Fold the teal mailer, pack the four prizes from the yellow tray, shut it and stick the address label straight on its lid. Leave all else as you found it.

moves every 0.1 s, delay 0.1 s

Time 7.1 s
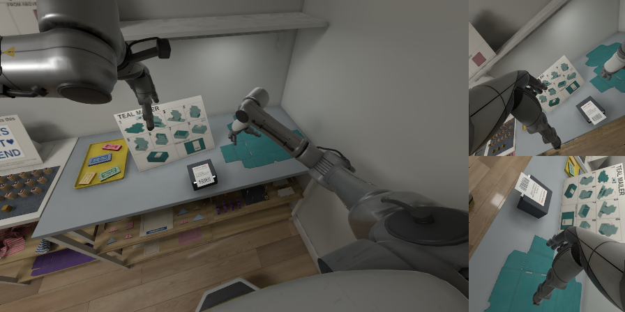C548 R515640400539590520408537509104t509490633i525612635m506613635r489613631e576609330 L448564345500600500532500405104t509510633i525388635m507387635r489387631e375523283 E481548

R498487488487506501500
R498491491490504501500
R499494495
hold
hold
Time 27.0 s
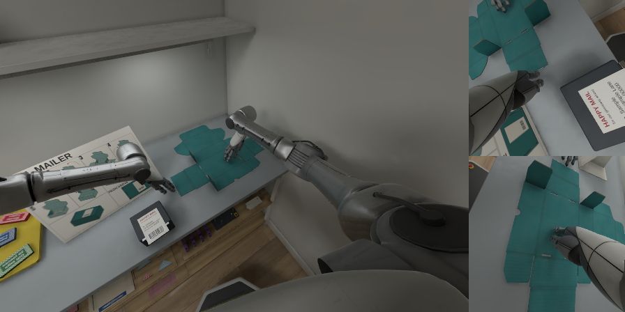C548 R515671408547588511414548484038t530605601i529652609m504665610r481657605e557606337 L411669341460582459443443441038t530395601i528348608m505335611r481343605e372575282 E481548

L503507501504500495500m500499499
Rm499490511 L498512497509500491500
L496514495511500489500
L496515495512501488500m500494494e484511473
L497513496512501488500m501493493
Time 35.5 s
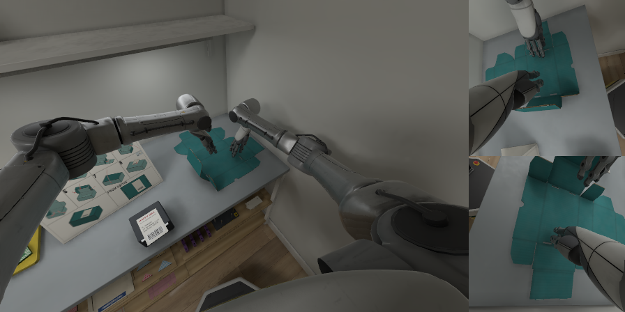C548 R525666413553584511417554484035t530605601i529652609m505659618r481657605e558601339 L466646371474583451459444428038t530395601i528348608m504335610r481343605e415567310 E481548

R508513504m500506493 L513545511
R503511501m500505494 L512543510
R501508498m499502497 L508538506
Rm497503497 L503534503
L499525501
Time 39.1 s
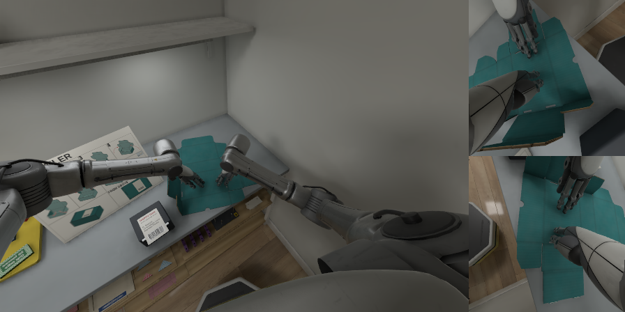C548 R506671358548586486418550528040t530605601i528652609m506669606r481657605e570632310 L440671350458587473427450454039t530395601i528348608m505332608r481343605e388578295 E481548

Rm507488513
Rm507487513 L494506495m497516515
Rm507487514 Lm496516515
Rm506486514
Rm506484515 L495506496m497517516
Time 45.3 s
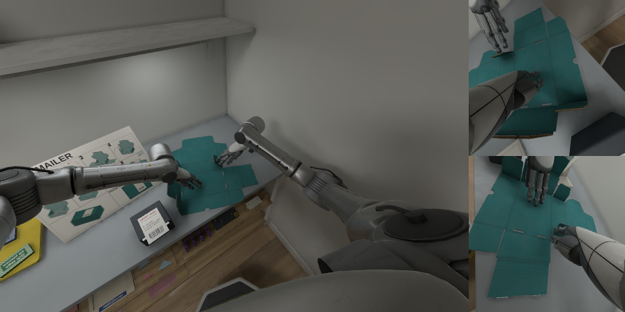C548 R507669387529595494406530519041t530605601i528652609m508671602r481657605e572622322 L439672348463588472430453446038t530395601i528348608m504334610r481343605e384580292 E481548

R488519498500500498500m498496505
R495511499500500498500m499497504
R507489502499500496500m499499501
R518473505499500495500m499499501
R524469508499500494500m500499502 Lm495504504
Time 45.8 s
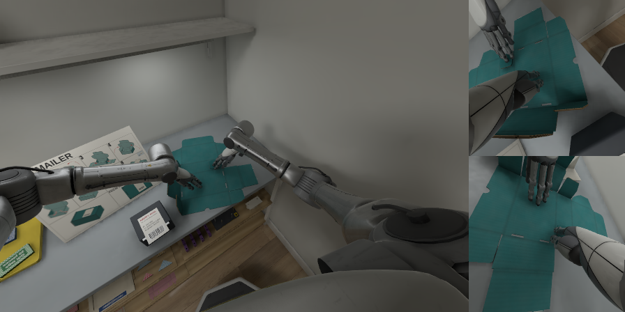C548 R503672386536593493409536519039t530605601i528652608m505668607r481657605e566622323 L439672348463588472430453446038t530395601i528348608m504334610r481343605e384580292 E481548

R529472509498500494500m500498503e509487510
R534479510498500493500
R531487508498500494500
R518493505
hold
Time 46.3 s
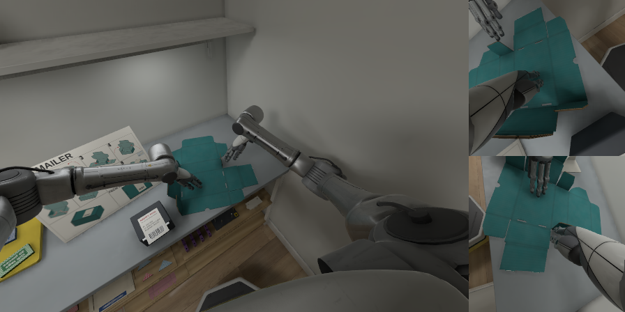C548 R519659390546589491413546517038t530605601i528652608m504666610r481657605e573616328 L439672348463588472430453446038t530395601i528348608m505334610r481343605e384580292 E481548

hold
hold
hold
R512504483500497498500 Lm495504505
R523506465500495497500
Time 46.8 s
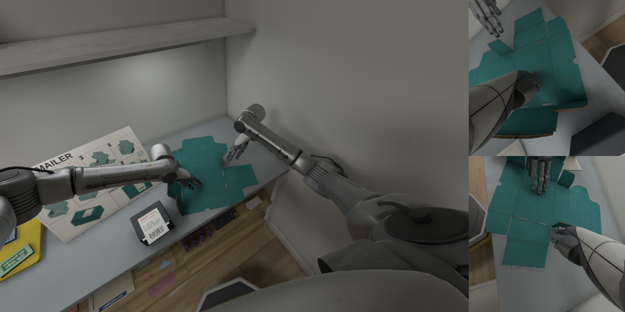C548 R519659390546588491413547517038t530605601i528652608m504666610r481657605e573615328 L439672348463588472430453446038t530395601i528348608m505334610r481343605e384580292 E481548

R528508456499495497500
R528508457499495497500 Lm495504504
R527508457499495497500 Lm495503503
R525508458498495497500 Lm495504503
R524509459498495496500e534498479 Lm495504504
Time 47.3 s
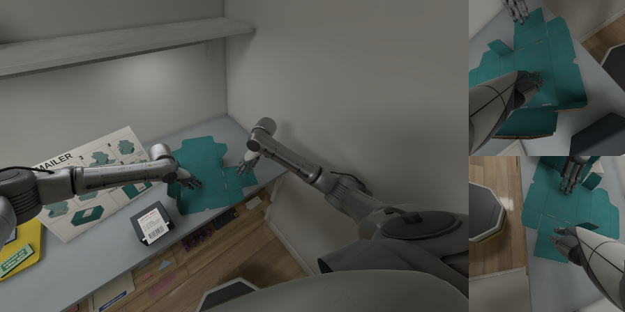C548 R532662369551586496414551509038t530605601i528652608m504666610r481657605e590622314 L439672348462588472430453446038t530395601i528348608m504334610r481343605e384580292 E481548

R521511463498496496500e532493484
R513515474499497496500 Lm496505506
R504518485499498496500 Lm496505505
R496513492 Lm496505505
R491505496499500499500
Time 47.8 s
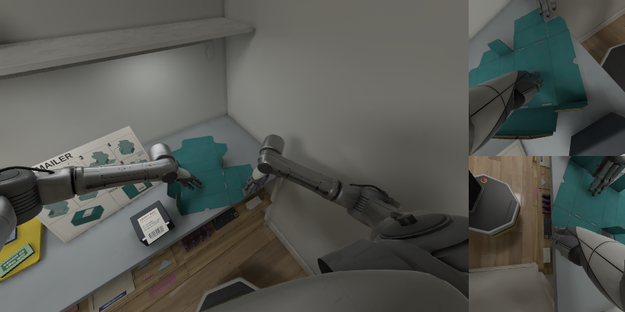C548 R541669353557582499418557503038t530605601i528652608m504666610r481657605e601622305 L439672348462588472430453446038t530395601i528348608m504334610r481343605e384580292 E481548

R490502497m501500500 Lm496505506
R492503498499500500500 Lm496506506
R498508498500500507500m502502498 Lm496505506
R504514499500500514500
R507516499500499517500m503505495 Lm496505506
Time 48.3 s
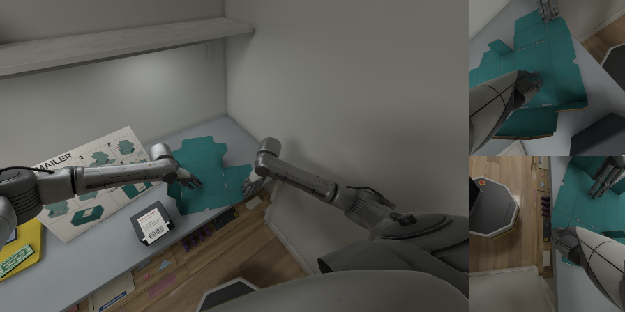C548 R538671352550587499413550504036t530605601i528652608m503660616r481657605e604624301 L439672348463588472430453446038t530395601i528348608m505335610r481343605e384580292 E481548

R507516499500499517500m503506494 Lm496505505
R505515499500499518500m504508491
R502513499500499518500m504509489
R499506499500499517500m505510488 Lm496504505
R495499499500499514500m505511487
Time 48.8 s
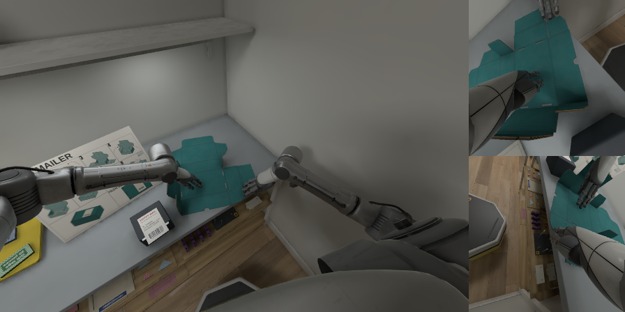C548 R539679351519598499402519504035t530605601i528652608m503659617r481657605e612625288 L438672348463588472430453446038t530395601i528348608m505335611r481343605e383580292 E481548

R490492497500499509500e500503493
R485486496m504511486e496504500 Lm496503503
R482481496500499498500 Lm497503503
R478480496500499493500m501505494
R473483495500500490500m500501500
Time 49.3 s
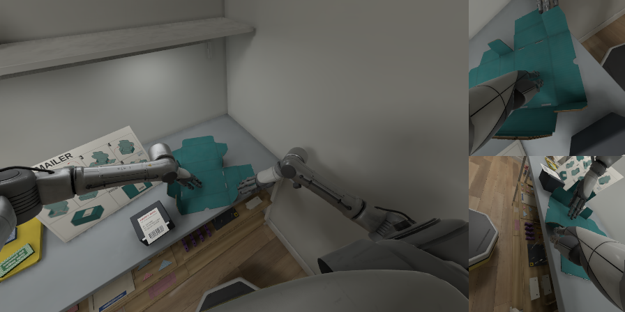C548 R534673350510599500401510503040t530605601i528652608m507670604r481657605e611626288 L439672348463588472430453446039t530395601i528347608m504334610r481343605e384580292 E481548

R469488494499500489500 Lm497505505
R467495493499500490500m499499501
R468502494500500490500m499498503
R474509495500499492500m498498502
R480515496500499495500m498498502 Lm497505506
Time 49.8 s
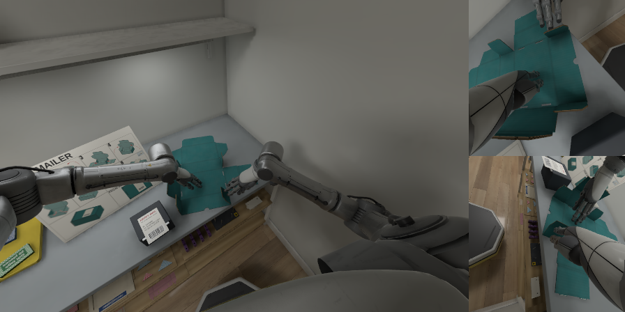C548 R518669346530595499405530503040t530605601i528652608m507669607r481657605e595629301 L439672348463588472430453446038t530395601i528347608m504334609r481343605e384580292 E481548

R486518497500500497500m498499501
R491516498500500498500m499499501
R503496501500500497500m499499501e496500503
R514476503499500495500 Lm497506506
R522469507499500493500m500498502
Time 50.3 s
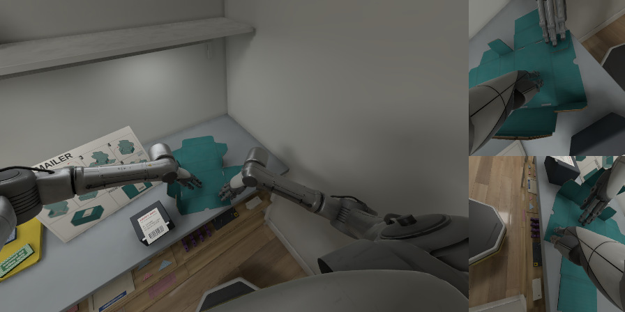C548 R514672345536593499407536503039t530605601i528652608m504667608r481657605e592630303 L439672348462588472430453446038t530395601i528347608m504334610r481343605e384580292 E481548

R527471508500500493500
R532477509500500493500
R534483509499500493500
R522491507499500495500 Lm497506507
R508497503
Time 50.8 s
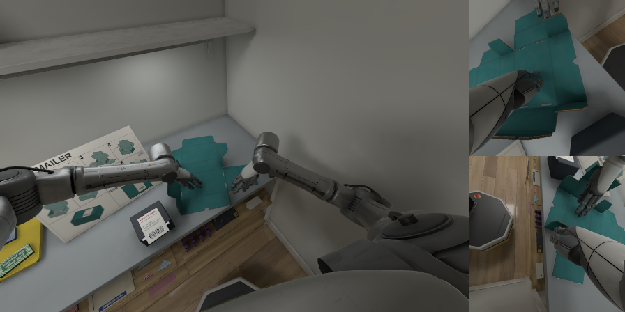C548 R528660349546589499411546503038t530605601i528652608m504666610r481657605e599623307 L439672348463588472430453446038t530395601i528347608m505334609r481343605e384580292 E481548

hold
hold
hold
hold
Rt499495505i499500500m500497504 Lm497507507
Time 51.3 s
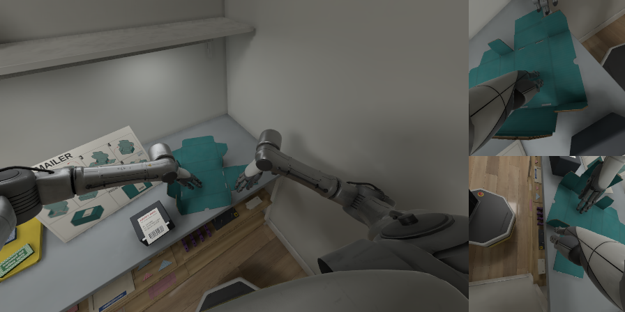C548 R530659349547588499412547503038t530605601i528652608m504666610r481657605e600622308 L439672348463588472430453446038t530395601i528347608m505334610r481343605e384580292 E481548

Rt493471524i495489510m499469522r500485513
Rt486434535i491474520m500413519r503437525
Rt481402527i490470520m502391477r507397497
Rt485414509i493474513m503421450r507408453
Rm502469457r502452443
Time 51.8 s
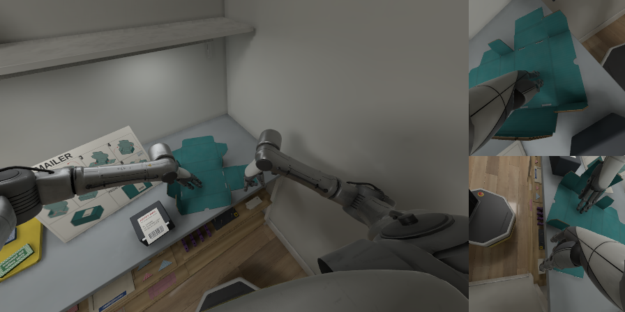C548 R530659349547588499412547503057t512512638i517619631m506552600r488553606e600622308 L439672348463588472430453446038t530395601i528347608m505334610r481343605e384580292 E481548

Rt497477496i499493503m501495485r501490467
Rm500499493
Rt500498499i500495501r500500498
R495500498501499503500t501504501i500490502
R488499496503496506500t501507501i500489501
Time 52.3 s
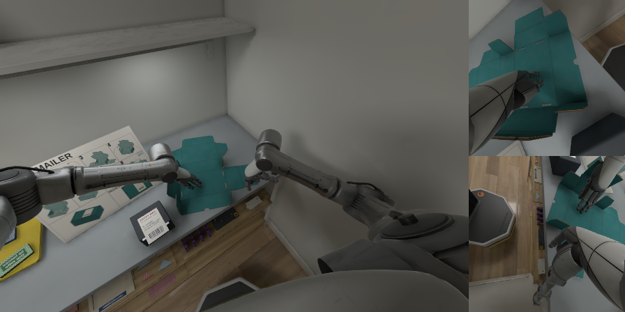C548 R529659349546589499411546502071t509491633i516607635m506547580r489543572e600622307 L439672348463588472430453446038t530395601i528347608m505334610r481343605e384580292 E481548

R484498494504495508500t502510501i500489500
R482498493504494509500i500490500
R482499493504494509500i500490500
R483499494505495509500t501503499i500489500e498509489
R483499494505495509500t501506500i500489500e498509488 Lm497507508
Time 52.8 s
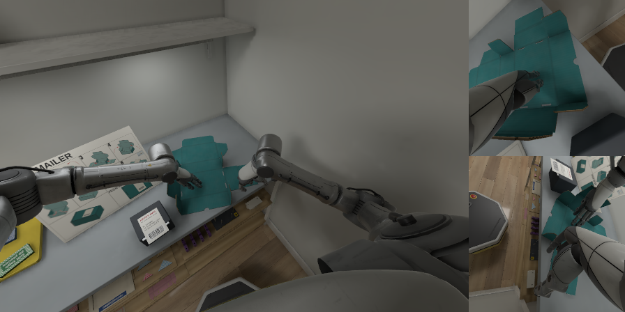C548 R521658346533594510406533497052t510501634i516592636m506547580r489543572e600624304 L439672348463588472430453446038t530395601i528347608m505334610r481343605e384580292 E481548

R483499493504494510500t502509500i500489500e499508489
R483499494504494509500t502510500i500489500e499507490
R483499494504495509500t502510500i500489500
R483499494504495509500t502510500i500494500 Lm498507507
R483499494505494509500t502509500i500494500
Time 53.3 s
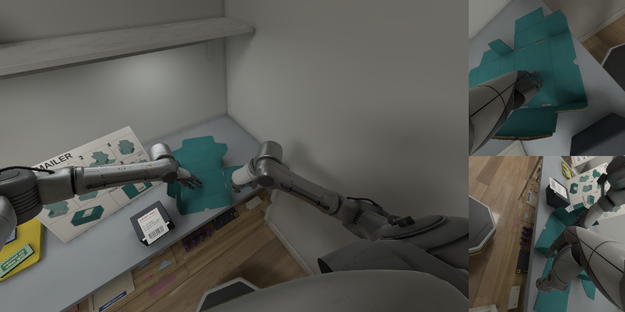C548 R510658343514597521402516488029t513516634i517574636m506547580r489543572e598629298 L439672348463588472430453446038t530395601i528347608m504334610r481343605e384580292 E481548

R483500494505494509500t502508500
R483500494504495509500t502509500
R484502495504495509500t501506500
R486505497504496508500t500503499i500495498m500500499r500500499
R490512501502497505500t500501500i499500500m501500500r500501500
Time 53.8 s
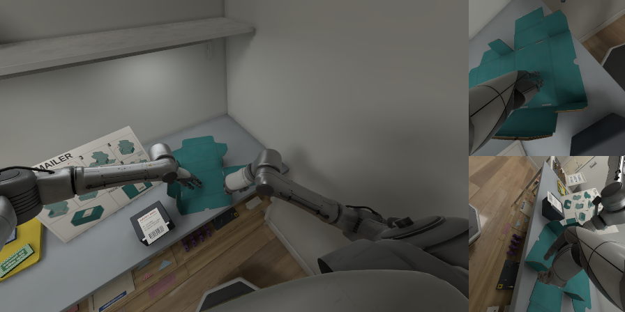C548 R500658341496596529402502480015t515527634i517570635m506547580r489543571e598632292 L439672348463588472430453446038t530395601i528347608m505334610r481343605e384580292 E481548

R494519505501498503500t500503500
R497525507t500502500i500499500
R498527508t500499500i500501500m499500501e494506493
R499520506t500502500r500499500 Lm497507508
R500508503
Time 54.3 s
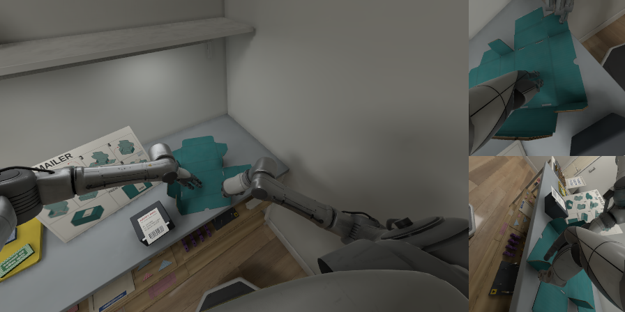C548 R498669344493595530402500478014t515528634i516570635m507547580r489544572e596634290 L439672348463588472430453446038t530395601i528347608m505334610r481343605e384580292 E481548

hold
Rt500500501i500499500
Rt500502500i500496500 Lm497506507
Rt501504500i501495500
Rt501506500i500495500 Lm498505506
Ri501495500 Lm498507508
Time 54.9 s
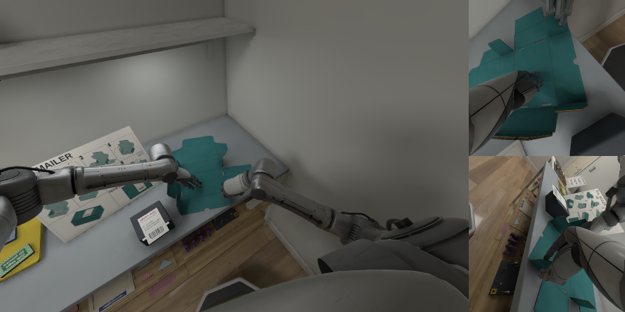C548 R498670344493595530402500478009t515532634i517567636m506547581r489543572e596635289 L439672348463588472430453446038t530395601i528347608m505334610r481343605e384580292 E481548

Rt501504500i500495500 Lm498506507
Rt501505500i501495500
Ri500495500 Lm498507507
Rt501504500i501494500 Lm498506506
Rt501504500
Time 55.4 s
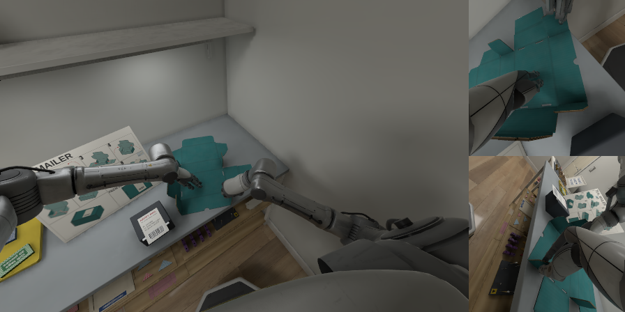C548 R498670344493595530402500478000t517540634i518559636m506547581r489543572e596635289 L439672348462588472430453446038t530395601i528347608m505334610r481343605e384580292 E481548

Rt501505500 Lm498505505
Rt500505498i500494498m500500499r500500499 Lm498506505
Rt501509496i502489496m501500497r500500497 Lm498507506
Rt501514494i502484493m501500496
Rt501514495r500500497 Lm498506506
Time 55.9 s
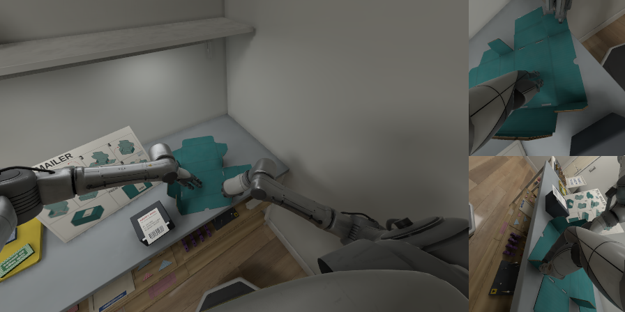C548 R498670344493595530402500478000t517541634i518557636m506547579r489543570e596635289 L439672348462588472430453446039t530395601i528347608m505334608r481343605e384580292 E481548

Rt501514495m500500497r500500497 Lm498505506
Rt501514495i502486495m500500497r500500497
R498495506497500499500t501514495m500500497r500500497
R494489515493500498500t501514495m500500497r500501497 Lm498506507
R493487522490500498500t501514495m500500497r500501497 Lm498507508
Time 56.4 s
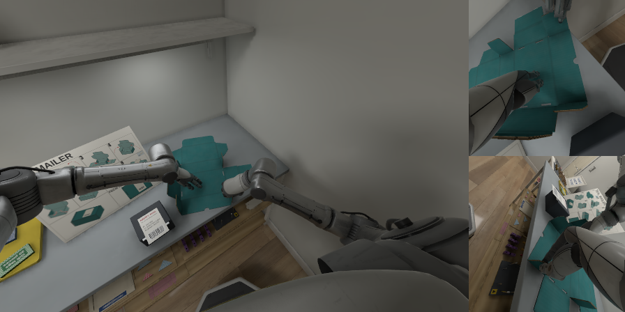C548 R497669346494596527402500478000t517542634i518556636m507547574r489543565e594633295 L439672348462588472430453446039t530395601i528347608m504333607r481343605e384580292 E481548

R493488526489500498500t501514495i503486494m500500497r500501497 Lm499511512
R493489527489500498500t501514495m500500497
R493492527490500498500t501514495m500500497r500501498 Lm501513515
R493498527490500498500t501514495m500501498 Lm503514516
R493503528489500497500t501514495m500501498r500502499 Lm504515517
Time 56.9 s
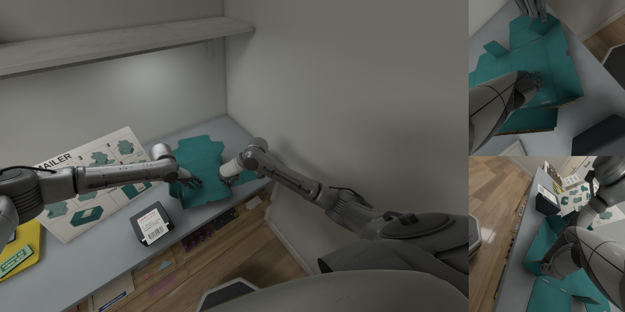C548 R494665357498600508402500478000t517542634i520555635m507547569r489545561e585626311 L439672348462588471431452445041t530395601i528347608m498330604r481343605e385580292 E481548

R493508527489500497500t501514496m500501499 Lm505514516
R494513526490500498500t501514495 Lm507515517
R497509513496501499500 Lm508515517
R501500495503501500500 Lm509516518
R505495484507500501500 Lm509517519
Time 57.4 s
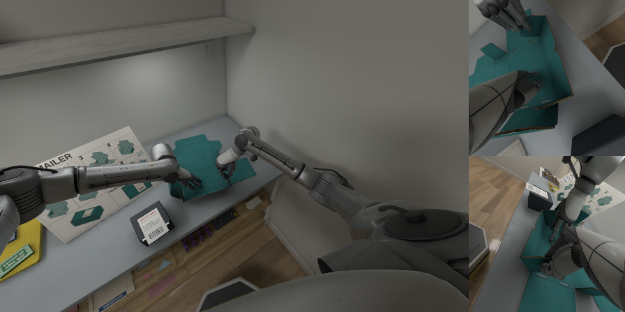C548 R492668367501600493402500478000t517542634i520555635m507548568r489546560e579623318 L439673348462588471432452445041t530395601i528347608m498330604r481343605e385580292 E481548

R505493482508500502500t502513496i501488496e515510483 Lm509518519
R502492487506500502500t501506498i500495498 Lm510519520
R500494494t500499500i500499500 Lm511520520
Ri500500499 Lm511521520
Lm512522521
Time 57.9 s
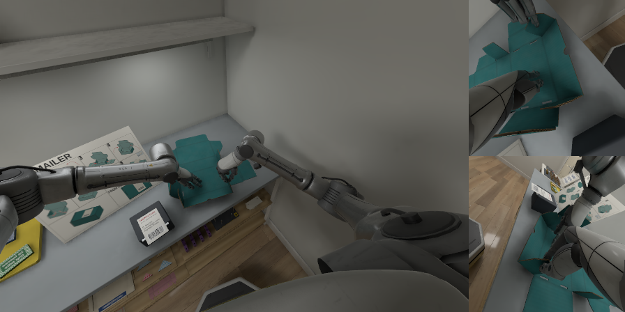C548 R493665361499600503402500478000t517540634i520556636m507548568r489546560e583625313 L439672348462588471432452445040t530395601i528347608m500331606r481343605e385580292 E481548

Rt500500499i500501499 Lm512523521
Rt500499500i500502500 Lm513523521
Rt499495500i499508500m500499502r500499502 Lm513524521
Rt499493500i498509500m500499506r500498505 Lm513524521
Rt499495500i497507500m500498508r500497507 Lm513525522
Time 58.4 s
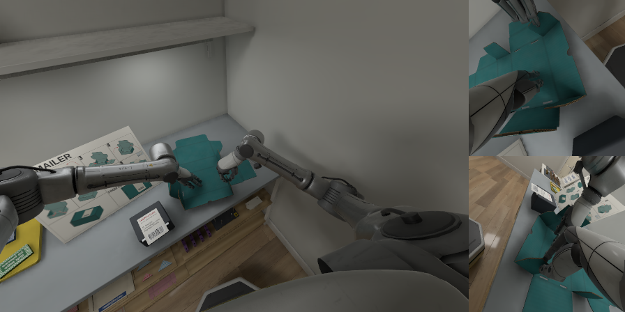C548 R493665361499600503402500478002t516537634i520561635m507548569r489546562e583625313 L439672348462588471432453444039t530395601i528347608m504333608r481343605e384580291 E481548

R500499499t500499500m500499508r500498507
R501486495502500500500m500500502r500499505
R502466490503500501500t500500501i499502500m500500502r500500503 Lm509524520
R503454484504500501500t499497500i499504500m499500502r500500502 Lm508524520
R504453481505500501500
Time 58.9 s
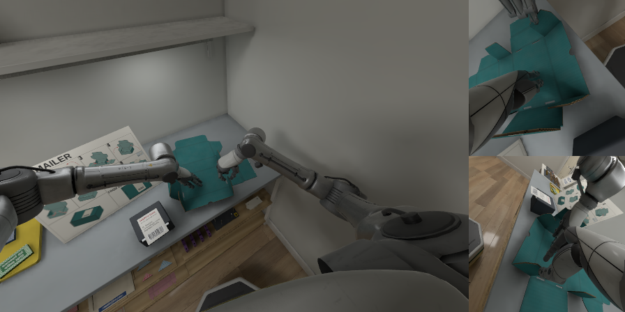C548 R494658359498600505402500478007t516534634i517566635m507547576r489543570e586624313 L439672348463588472432453444038t530395601i528347608m507334610r481343605e384580291 E481548

R503467485i500503500m500500502
R501486493501500500500m500501502 Lm507524520
R499497498
hold
hold
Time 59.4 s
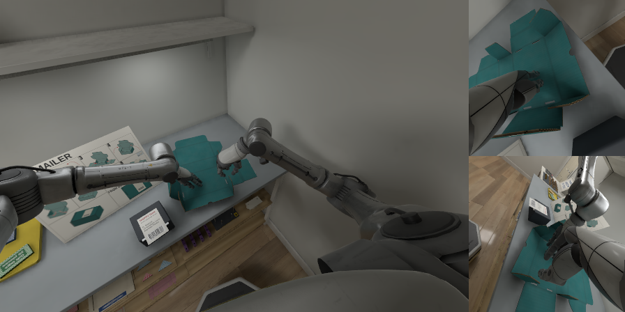C548 R495644354498599511402500478012t515531634i517571635m507547580r489543571e590621314 L439672349463588472432453444038t530395601i528347608m507334610r481343605e384580291 E481548

Lm506524519
hold
R499499499
Lm506523519
Lm505523519
R499499499
hold
R498501502501499500500 Lm505522519
R495504512503499501500e493502502
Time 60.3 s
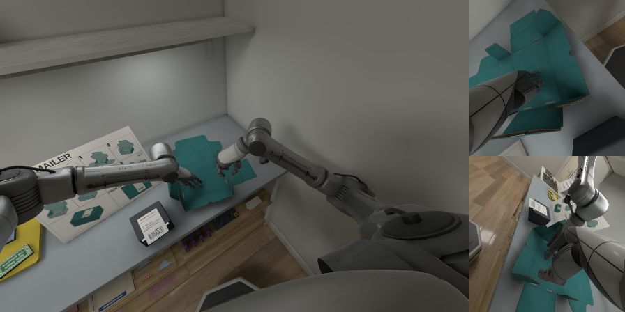C548 R494644354497599511402500478012t515531634i517571635m507547580r489543571e589621314 L439672348463588472431453444038t530395601i528347608m505335610r481343605e384580291 E481548

R493507522506498502500e490501504
R492508526507498502500e490499506
R492507527507498502500e490499507
R492507526507497502500
R492508526508497502500
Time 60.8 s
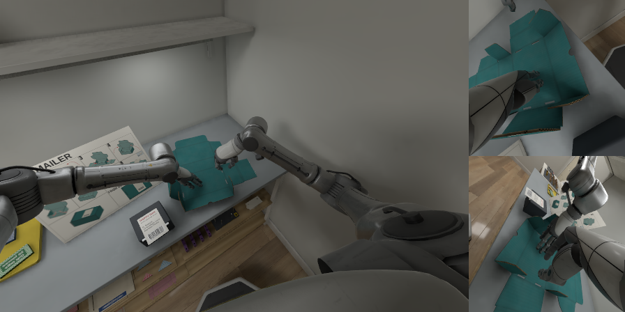C548 R491648366494598520403499474012t515531634i517571635m507547580r489543571e586621316 L439672348463588472431453444038t530395601i528347607m505334610r481343605e384580291 E481548

R492507526508498502500 Lm505522519
R493507526508498502500
R493508526508498502500
R492508526507498502500
R492508526507498503500 Lm504522519
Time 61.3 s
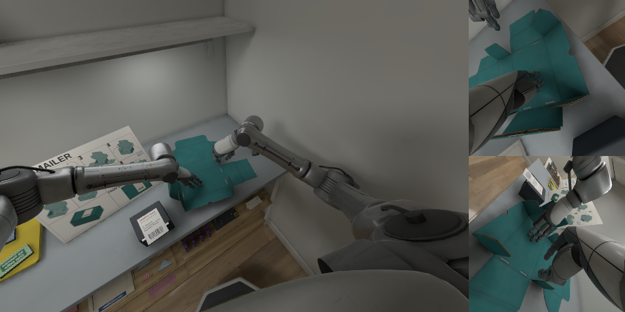C548 R487652381489594532405500470012t515531634i517571635m507547580r489543571e581620320 L439672348463588472431453444038t530395601i528347607m505334610r481343605e384580291 E481548

R492508526508498503500
R492508525508498502500
R492509525507498502500
R493510524506498502500
R493513522506498501500
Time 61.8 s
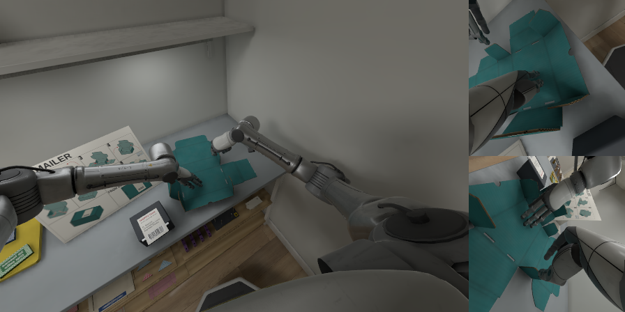C548 R482658397484589544406500465012t515531634i517571635m507547580r489543571e573618324 L439672348463588472431453445038t530395601i528347607m505334610r481343605e384580291 E481548

R494518519504499501500
R494521515
R494524514
R495521511501500500500
R497512506
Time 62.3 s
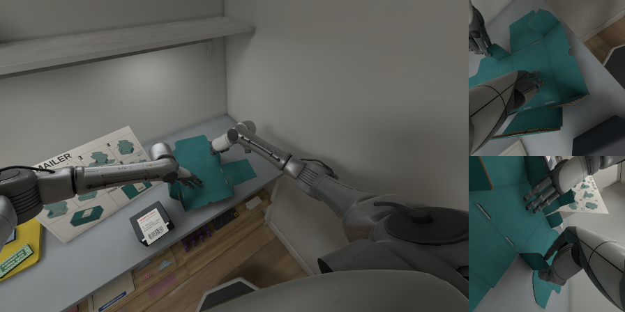C548 R479669406482587546407500464012t515531634i517571635m507547580r489543571e565618327 L439672348463588472431453445038t530395601i528347607m505334610r481343605e384580291 E481548

hold
hold
Rt501503500i500499500
Rt501505500i500496500
Rt501505500
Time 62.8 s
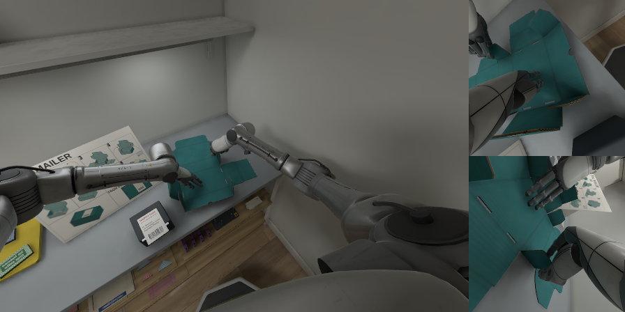C548 R479670407482587547407500464011t516532634i517570635m507547580r489543571e564618327 L439672348463588472431453445038t530395601i528347607m505334610r481343605e384580291 E481548

Rt501504500i500496500
Rt501504500i500496500
Ri500496500
Rt500504500i500495500
Rt501504500i501495500 Lm505522518
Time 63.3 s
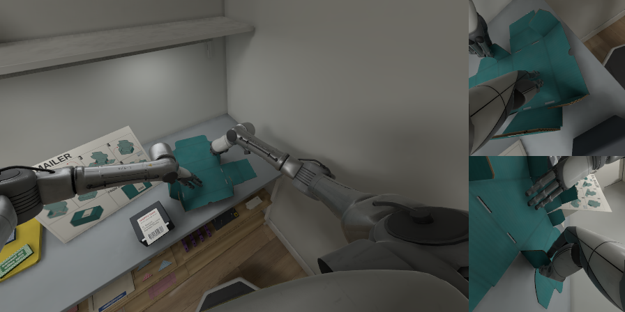C548 R479670407482587547407500465001t517539634i517564635m507547580r489543571e564618327 L439672348463588472431453445038t530395601i528347607m505334610r481343605e384580291 E481548

Ri501495500
Rt501504500i501495500
Ri500495500
Rt500502499i500497499
Rt500508497i501492496m500500497r500500498 Lm505522519
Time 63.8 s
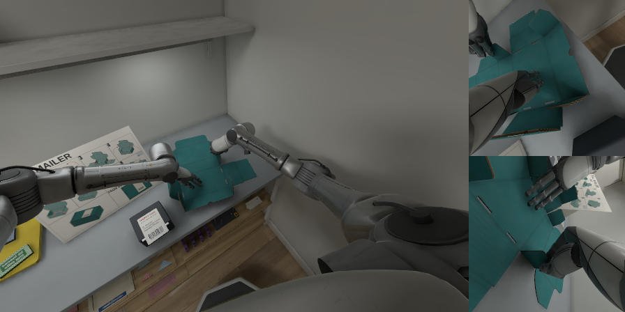C548 R479670407482587547407500464000t517542635i517559636m507547580r489543571e564618327 L439672348463588472431453445038t530395601i528347607m505335610r481343605e384580291 E481548

Rt501513495i502487494r500500497
Rt501515494m500500496r500500497
Rt501515495i502486495m500500497r500500497
R500497496501500500500t501514496m500500497r500500497 Lm505522519
R502492489503500501500t501513496m500500497r500500497
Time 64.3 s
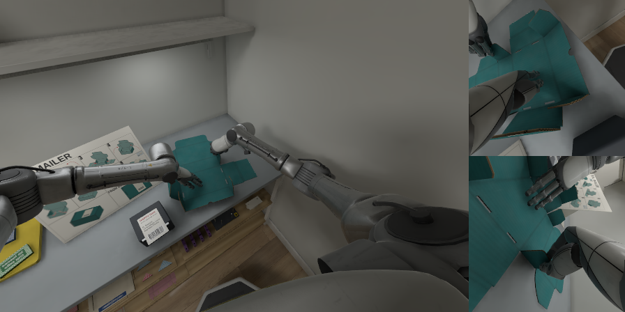C548 R479670406482587547407500464000t517544634i518558636m507548576r489543567e564618327 L439672348463588472431453445038t530395601i528347607m505334610r481343605e384580291 E481548

R504488481505500502500t501513495i503485494m500500497r500501497
R507488477506500502500t501513495m500500497r500501497
R509490476506500502500t501513495m500500497r500501497e519514479
R509490474506500503500t501514495i502486494m500500497r500501497 Lm501520517
R508494473505500503500t501514495m500500497r500501498
